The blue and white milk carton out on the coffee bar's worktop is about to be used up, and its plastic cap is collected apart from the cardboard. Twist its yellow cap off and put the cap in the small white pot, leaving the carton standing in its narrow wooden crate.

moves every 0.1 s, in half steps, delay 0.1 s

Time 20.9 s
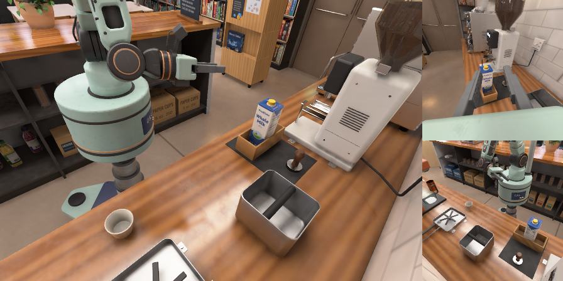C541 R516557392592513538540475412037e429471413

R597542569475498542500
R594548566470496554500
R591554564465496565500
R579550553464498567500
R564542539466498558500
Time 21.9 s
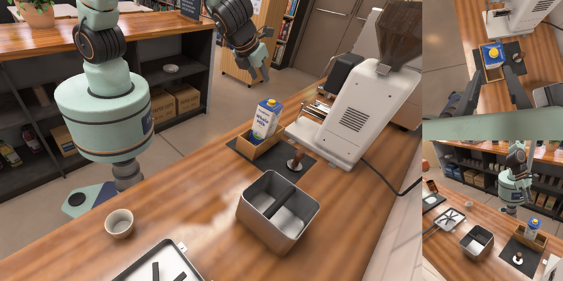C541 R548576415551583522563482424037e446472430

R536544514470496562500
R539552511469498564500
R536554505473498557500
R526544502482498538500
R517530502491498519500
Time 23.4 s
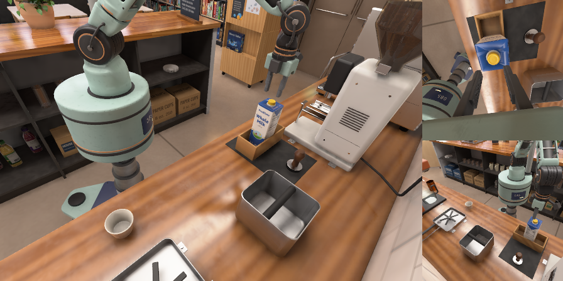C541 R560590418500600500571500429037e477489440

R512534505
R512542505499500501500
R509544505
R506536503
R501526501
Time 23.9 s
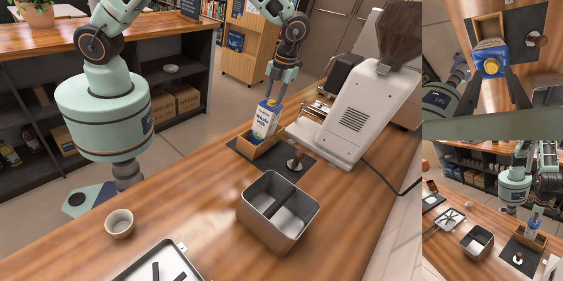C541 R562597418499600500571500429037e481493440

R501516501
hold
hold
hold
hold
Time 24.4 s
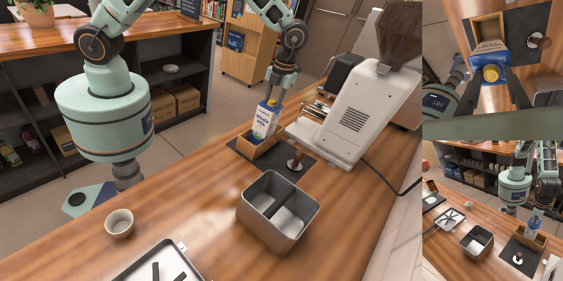C541 R563601419499600500571500429037e483494440

R499498499
hold
hold
R497496500
hold
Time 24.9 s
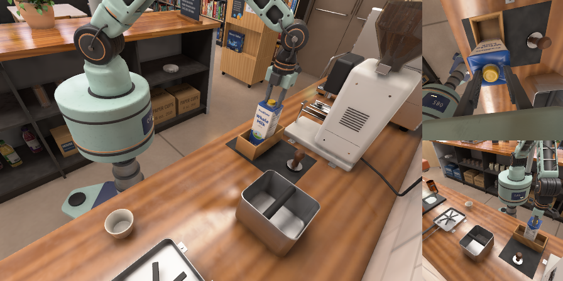C541 R563601418499600500571500429037e483494440

R496498502
hold
R494498500
R500500497
R498500496
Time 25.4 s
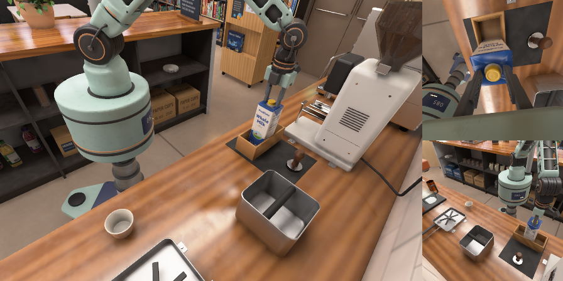C541 R562600419499600500571500429037e483494441

hold
R493498499500502497500
R494500503
R497502506
hold
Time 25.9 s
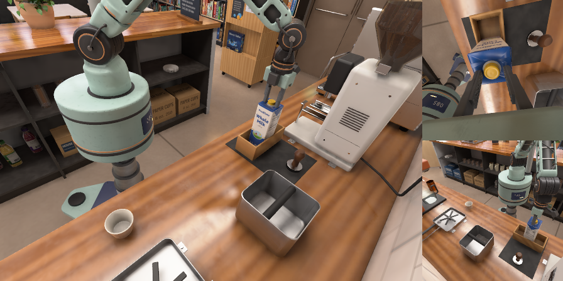C541 R561601418500600500570500428037e482493440

hold
hold
R499500501
hold
hold
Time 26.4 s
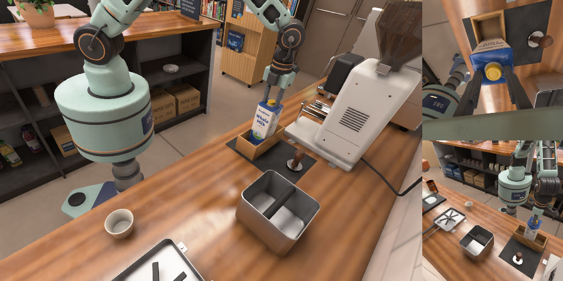C541 R561601419501600500570499429037e482493441

R503498500
R504498501
R504498501
R504500501
hold
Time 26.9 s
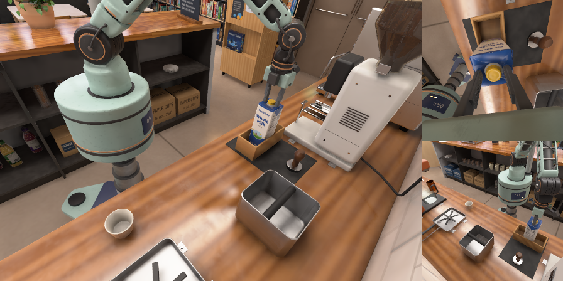C541 R562601419501600500570499429037e482493441

hold
hold
hold
hold
hold
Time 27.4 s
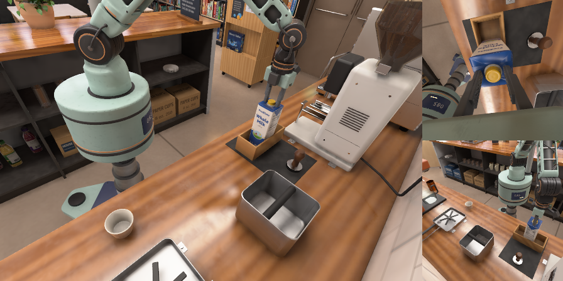C541 R562601419500600500570499429037e483494441

R500500500
hold
hold
R500498500
hold
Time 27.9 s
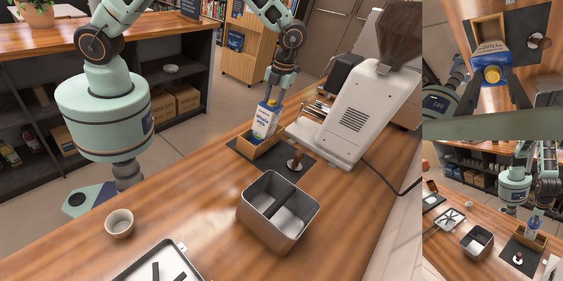C541 R562601419501600500570499429037e483494441

hold
R499500499501498501463
hold
R496498499500500500500
hold
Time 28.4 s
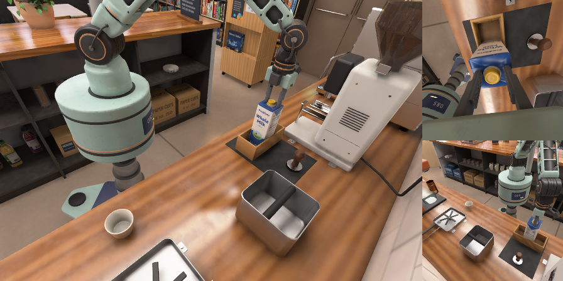C541 R563601419500600500570500429033e483494440

hold
R499496501
R500496503
R502498504500498503500
R500502503500496503500
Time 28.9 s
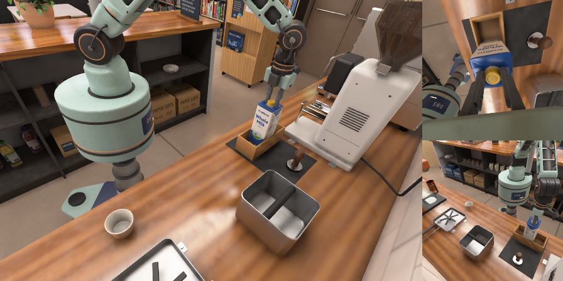C541 R562601419500600500570500429026e483494440

R499504501501490501500
R499506499501484501500
R497508500501476501500
R497508500501468501500
R497508500501460501500
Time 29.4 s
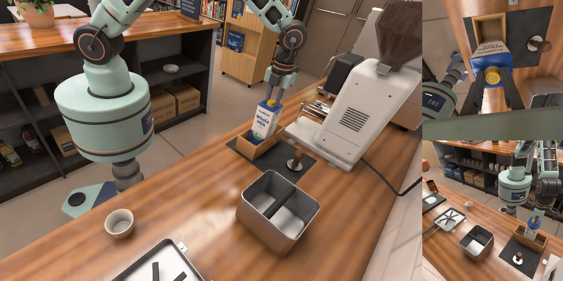C541 R562602419500600499576500435026e483494440

R497508500501456501500
R497506503501450501500e497502476
R500508503501446501500
R499508501501440501500
R499506501501434501500
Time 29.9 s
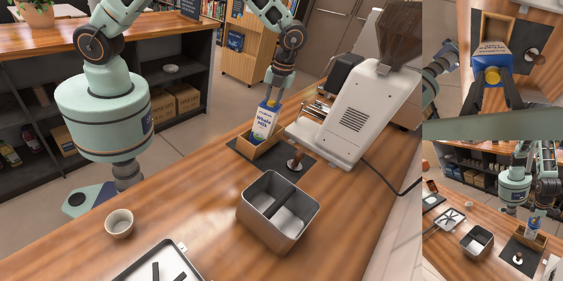C541 R562601419500600500592500460026e482494437

R499506501501426501500
R499506501500416500500
R497502500500402500500
R499500499500388500500
R499498499499376501500
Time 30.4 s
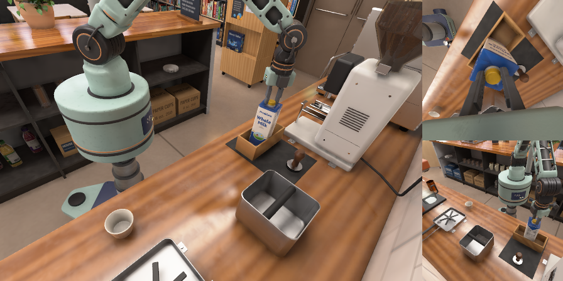C541 R562601419500600500599500515026e481494432

R499496499499372501500
R500494497500370500500e491504454
R500496497500372500500
R501496496499372499500
R500496497499372499500
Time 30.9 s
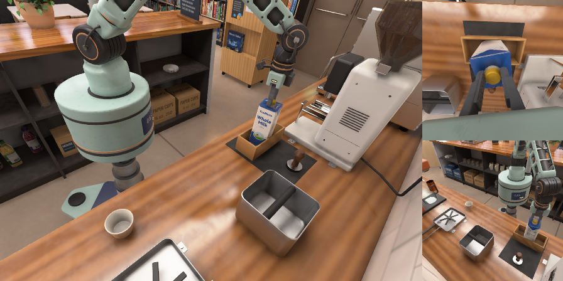C541 R561601419499600500548500588026e479495423

R501496496500372497500
R503496497500372497500
R503496497500374497500e491512454
R504496498500374497500
R504496498500372497500
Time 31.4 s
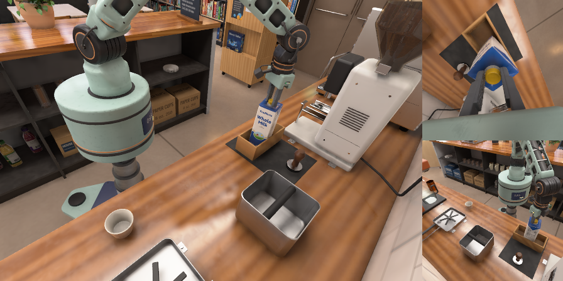C541 R561601419499600500457500590026e478497415

R504496498500372497500
R503496500501372496500
R504496501501374496500
R504496501501374496500
R506496503501372496500e495524455
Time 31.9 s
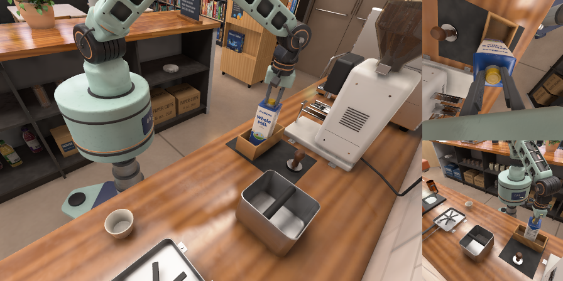C541 R561601418499600500402499518026e477501406

R506496503503372497500
R504494504503372497500
R503494506503372497500
R502492504503374497500
R500490503503390497500
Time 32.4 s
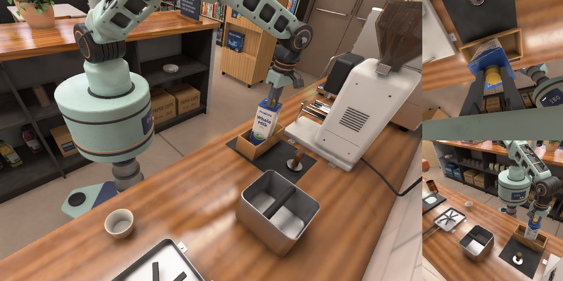C541 R562601418499600500428499431026e477507398

R500488503501412499500e494522471
R497492500500440500500e498518479
R499494501500464500500
hold
R497496500500494500500
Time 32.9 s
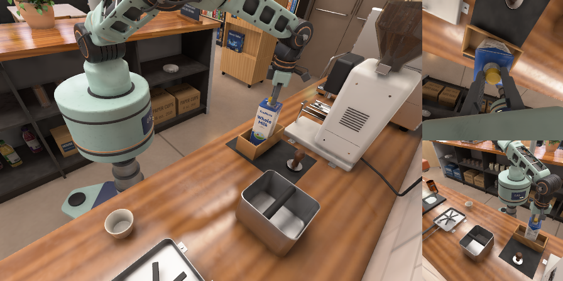C541 R563599419500600500481500402026e476511392

hold
hold
hold
R499490499
R491480495
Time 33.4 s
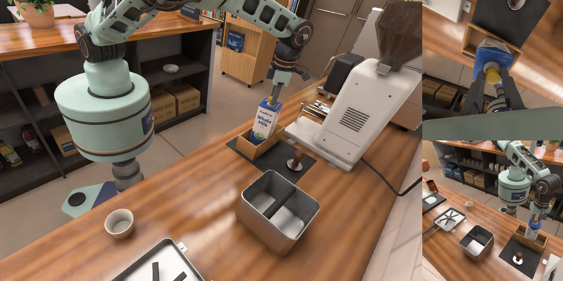C541 R562599419500600500484500401026e476510392

R476470481499506501500
R454464464496514502500
R429466444489530503500
R407472427483544504500
R394482414478556504500
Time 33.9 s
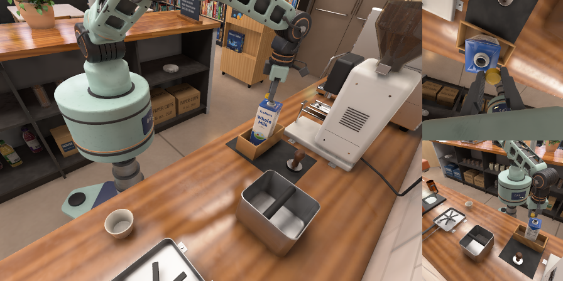C541 R556593414499600498476498403026e469504391

R388490409476562503500
R385498406473564500500
R384502405472564499500e429438527
R384506405470564494500
R385510404469564493500
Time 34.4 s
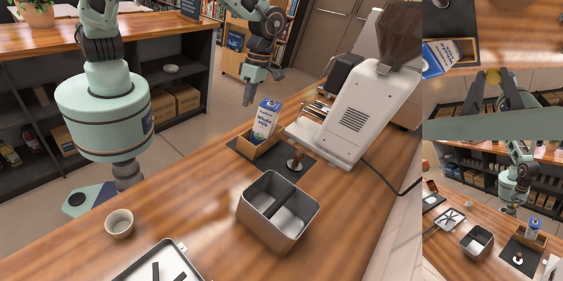C541 R532591395494598481437482424026e453489396

R385514404468562490500
R387516408468560490500
R387518408468558487500
R388520406468556485500
R388524406467554483500e472484515
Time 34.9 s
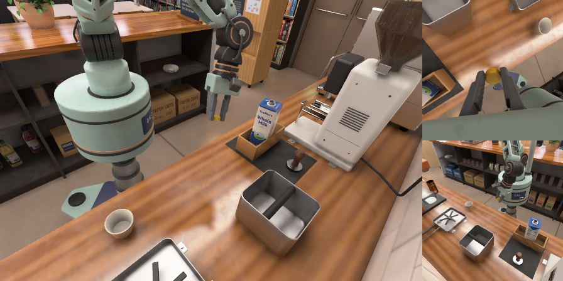C541 R508594375488592463410474466026e442479404

R389526408468552482500
R388530409468548482500
R391534409468544482500
R393538413468540482500
R395544413471536482500e497516465
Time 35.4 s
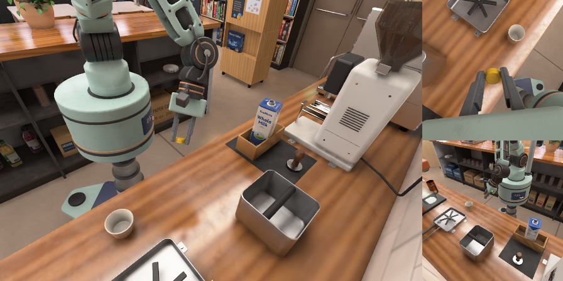C541 R484600355483583448402484507026e438477406

R397550414472530483500e498524449
R398558416475524486500e496534436
R403568420481518491500
R413578426486510495500
R429584438
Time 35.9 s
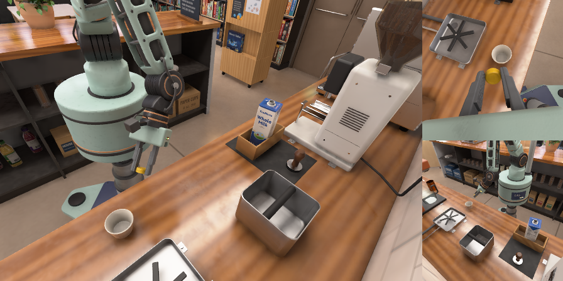C541 R461612337479574437405498530026e437482395

R445584453
R467570470
R482550484
R493528493
R499512499
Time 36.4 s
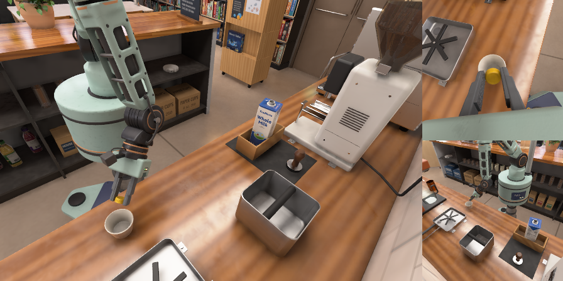C541 R450628327478572434405500532026e437494380

hold
hold
hold
R500500494
R501504484
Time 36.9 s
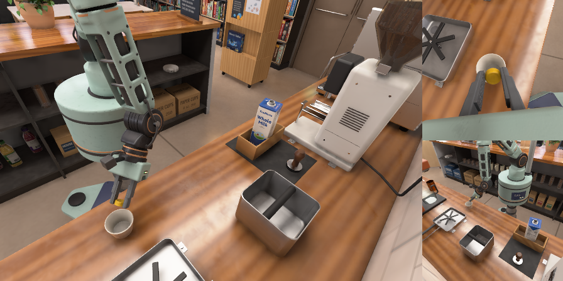C541 R450630327478572434405500532026e438496379

R499514472e495518479
R498526466e497530470
R497538468e500540465
R496544475e505544464
R497544486e507542469
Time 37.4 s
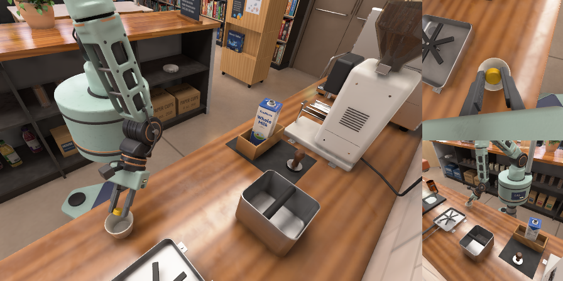C541 R450633322478572434405500532026e437500375

R497536492e506534476
R498526496500502500500e505526483
R499516499
hold
R500504500
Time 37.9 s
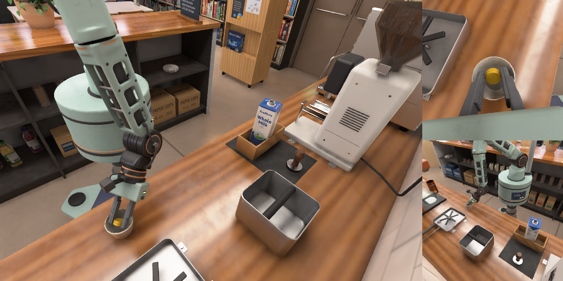C541 R449641319478572434405500532026e438507369

hold
R500500500
hold
hold
hold
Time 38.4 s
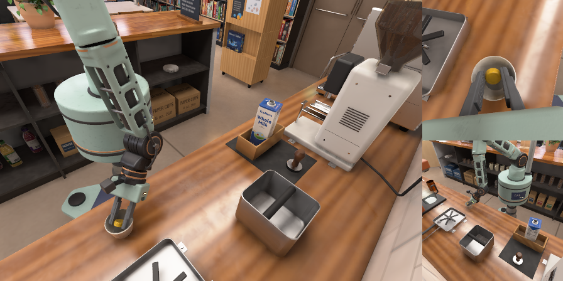C541 R450641319477572435405500533026e439507369

hold
hold
R499500501
hold
hold
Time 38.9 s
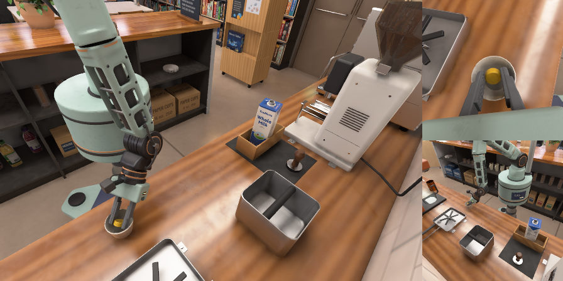C541 R449641319478572435405500533026e438507369

R499498501500500500510
R500498500500500500505
hold
hold
R500496500
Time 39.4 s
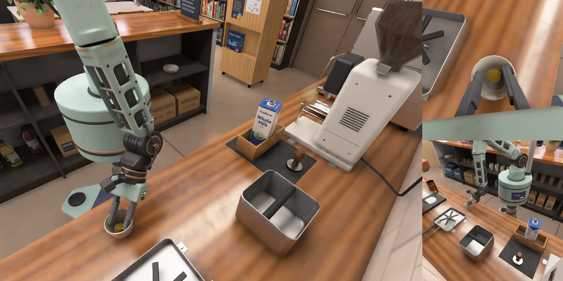C541 R449641320477572435405500533031e439507369

R500488503
R502474507
R503458514
R505438521
R509422532
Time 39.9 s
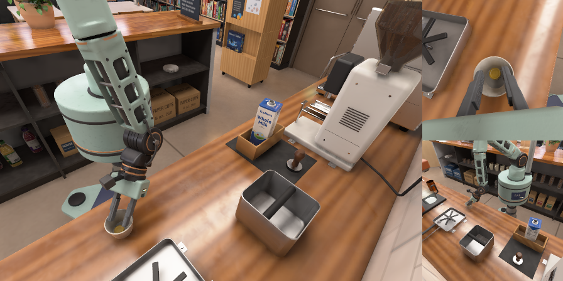C541 R450638320478572435405500533031e438504372

R513410542
R517406550e487422580
R518410554e484428580
R517420553
R512436546
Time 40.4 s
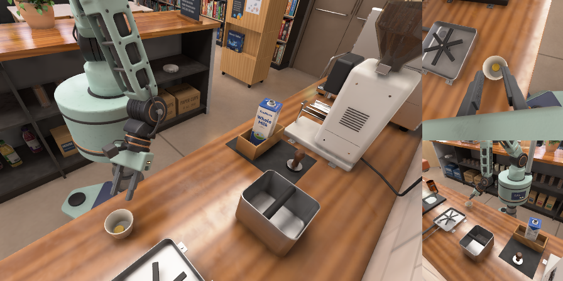C541 R453620329478572434405500532031e436488387

R510456533
R507474522
hold
hold
hold
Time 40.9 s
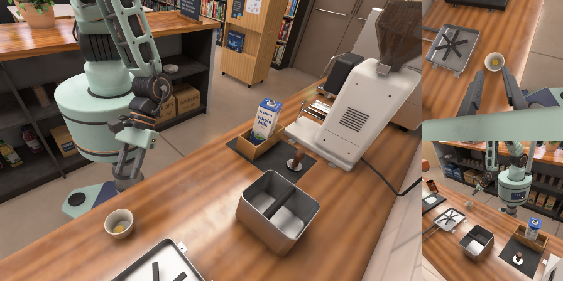C541 R455610336478572435405500532031e435481396

hold
hold
hold
hold
hold
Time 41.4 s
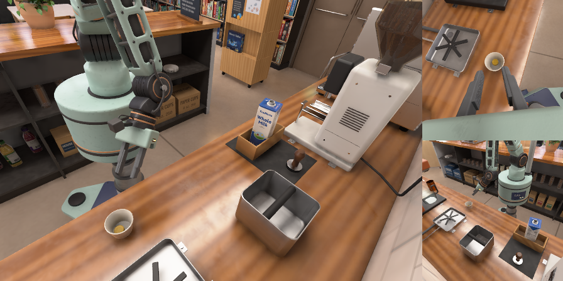C541 R455610336477572435405500533031e435481397

hold
hold
hold
hold
hold
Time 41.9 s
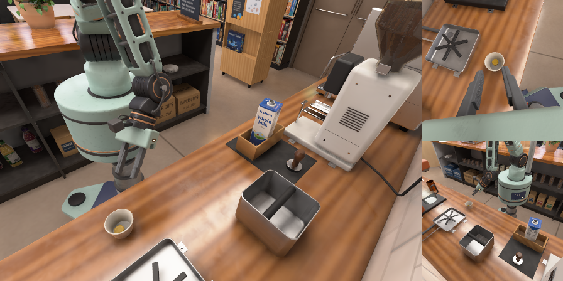C541 R455610336477572435405500533031e435481397

hold
hold
hold
hold
hold
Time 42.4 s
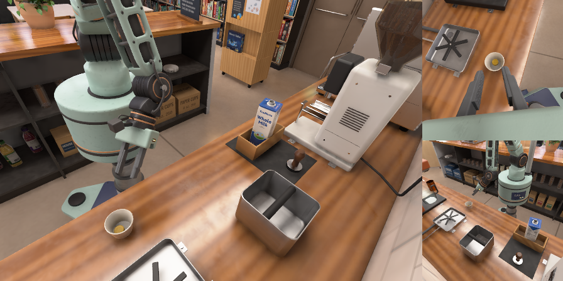C541 R455610336477572435405500533031e435481397

done
